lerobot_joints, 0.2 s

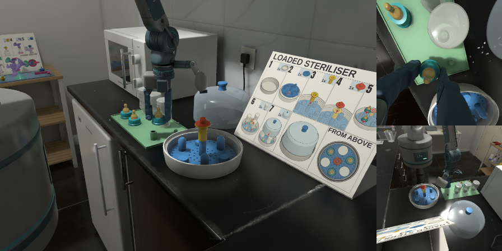R joints -7 55 99 0 26 145, 586 71 73, 0 0 -100, 68 -74 0, 41. Torso joints 414. Camera -9 -641 458, 64 65 -41, 71 -70 -1
{"j1.pos": -7.3, "j2.pos": 54.9, "j3.pos": 98.8, "j4.pos": 0.1, "j5.pos": 26.0, "j6.pos": 144.6, "grip.pos": 46, "t1.pos": 413.9}

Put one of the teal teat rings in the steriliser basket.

{"j1.pos": -1.9, "j2.pos": 54.5, "j3.pos": 97.1, "j4.pos": 0.1, "j5.pos": 28.2, "j6.pos": 136.7, "grip.pos": 38, "t1.pos": 413.9}
